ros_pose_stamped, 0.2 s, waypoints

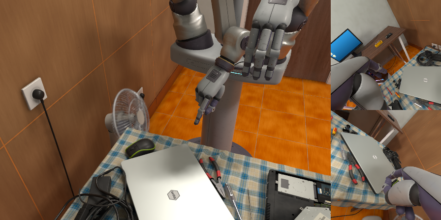R 369 55 141, -6 -11 -99, 95 -31 -2, 0, tips 36 86 104, 29 124 133, 5 28 83, -11 24 77. L 503 202 427, 0 0 -100, -100 -4 0, 106, tips 17 12 136, 28 -115 137, 5 -116 138, -18 -116 134. Camera 1082 288 703, -70 -39 -60, -48 88 -2
right_pose: {position: {x: 0.3685, y: 0.0546, z: 0.1407}, orientation: {x: 0.807, y: 0.588, z: -0.056, w: 0.028}}
right_gripper: {position: 0.0000}
right_thumb: {thumb_x: 0.0359, thumb_y: 0.0859, thumb_z: 0.1041}
right_index: {index_x: 0.0294, index_y: 0.1241, index_z: 0.1328}
right_middle: {middle_x: 0.0055, middle_y: 0.0278, middle_z: 0.0832}
right_ring: {ring_x: -0.0106, ring_y: 0.0244, ring_z: 0.0770}
left_pose: {position: {x: 0.5029, y: 0.2020, z: 0.4271}, orientation: {x: 0.722, y: -0.691, z: 0.000, w: 0.000}}
left_gripper: {position: 0.1056}
left_thumb: {thumb_x: 0.0165, thumb_y: 0.0121, thumb_z: 0.1358}
left_index: {index_x: 0.0284, index_y: -0.1149, index_z: 0.1373}
left_middle: {middle_x: 0.0055, middle_y: -0.1156, middle_z: 0.1378}
left_ring: {ring_x: -0.0176, ring_y: -0.1161, ring_z: 0.1338}

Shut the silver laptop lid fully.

finished: true
